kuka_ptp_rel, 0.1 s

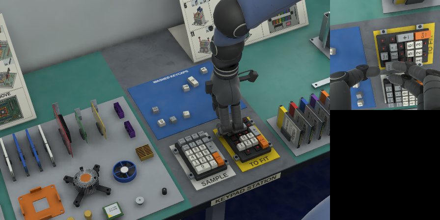R joints 116 13 -125 111 -55 13 9, 673 24 895, 0 0 -100, -100 7 0, 21, tips 0 -22 159, 15 23 161, -15 19 160. Torso joints 656. Camera -237 438 1964, 67 -19 -72, -31 -95 -3

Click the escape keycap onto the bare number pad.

GRIP(13.9)
